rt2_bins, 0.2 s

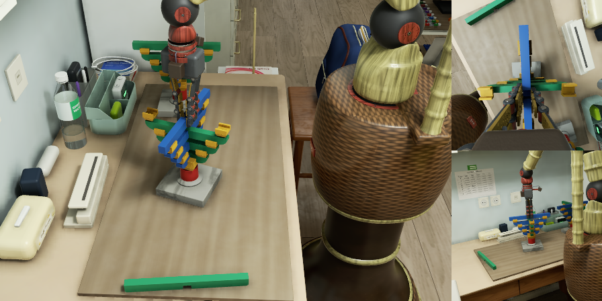R 553 94 249, 0 0 -100, 92 -39 0, 17. Camera 493 1158 955, -3 -79 -61, -100 4 0

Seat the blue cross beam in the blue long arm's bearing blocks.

0 128 128 128 128 128 128 198
